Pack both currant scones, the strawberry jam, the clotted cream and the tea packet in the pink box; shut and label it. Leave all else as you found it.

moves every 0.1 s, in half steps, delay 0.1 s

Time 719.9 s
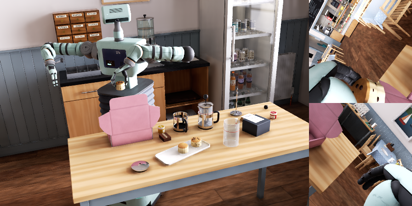C522 R339647707503600492534491406063t513501605i518577605m504577605e303610801 L448635655497598481594509533045t513489605i517432606m503431605e541605688

B494488552
B494486560
B494485567
B494484572
B494483575
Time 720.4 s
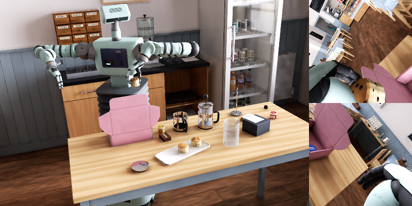C522 R350647692505600492555491417063t513501605i518577605m504577605e294610775 L469635667502598480584509554045t513489605i517432606m503431605e552605721

B493482577
B493482576
B493483574
B493484571
B494485565
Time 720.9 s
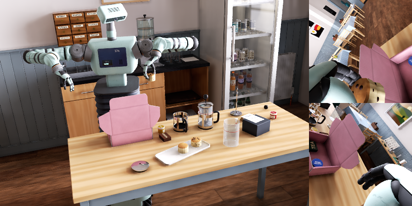C522 R369647678507600494576491436063t513501605i518577605m504577605e291610741 L490635688508598482565509576045t513489605i517432606m503431605e554605763

B495487558
B495489550
B496491541
B497493531
B498495519
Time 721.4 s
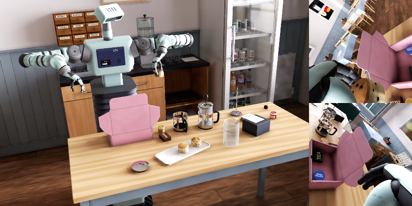C522 R382647672508600495587491451063t513501605i518577605m504577605e295611720 L500635704511598484550509586045t513489605i517432606m503431605e550605789

B499498508
hold
Lt501493499i499505499m501502500
hold
hold
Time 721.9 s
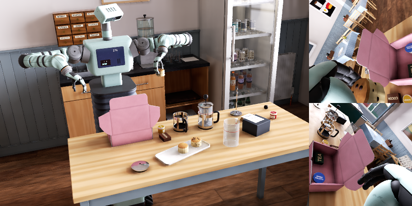C522 R384647672508600496587491452063t513501605i518577605m504577605e295610719 L501635705511598484549509587045t513489604i517432605m504431605e549605791

hold
L481526483500504500500
L464556462500508500500
L456570450500508500500
L454574448500510500500
